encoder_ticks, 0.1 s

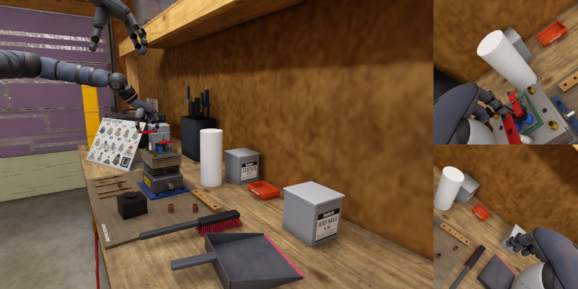R joints 126 8 -83 97 -90 97 -90, 435 73 573, 0 0 -100, 100 0 0, 96, tips 15 -12 123, 21 106 124, 4 106 125, -13 107 122, -28 104 102. L joints 102 68 -112 93 75 -46 33, 599 406 297, 0 0 -100, -100 1 0, 38, tips 15 -10 124, 15 -80 125, 6 -45 62, -10 -43 56, -22 -42 50. Torso joints 889. Base. Camera 290 -642 482, 52 82 -23, 85 -53 1
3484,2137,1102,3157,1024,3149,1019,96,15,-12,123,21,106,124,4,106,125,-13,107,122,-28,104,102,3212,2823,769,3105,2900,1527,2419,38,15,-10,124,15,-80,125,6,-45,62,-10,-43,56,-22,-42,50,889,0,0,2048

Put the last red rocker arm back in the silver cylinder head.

3483,2138,1101,3158,1024,3148,1020,96,15,-12,123,21,106,124,4,106,125,-13,107,122,-28,104,102,3216,2755,774,2968,2997,1531,2315,22,16,-21,123,16,-68,123,6,-44,63,-10,-43,56,-21,-42,50,890,0,0,2048
